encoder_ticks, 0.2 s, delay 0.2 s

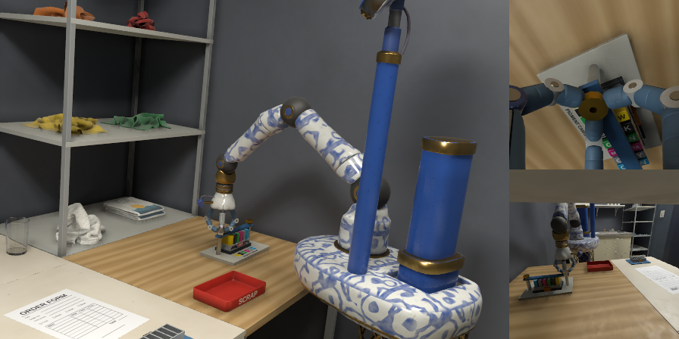R joints -13 50 3 86 -3 44 50, 574 138 92, -1 0 -100, 84 -54 -1, 21, tips 0 -19 132, 15 9 132, -16 9 132. Torso joints 525. Base. Camera -920 1199 687, 77 -61 -19, -60 -79 10
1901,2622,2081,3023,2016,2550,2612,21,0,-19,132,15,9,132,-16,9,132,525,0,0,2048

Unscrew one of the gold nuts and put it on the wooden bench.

2011,2635,2247,3027,1836,2566,2100,6,0,-13,129,8,4,126,-9,5,127,525,0,0,2048
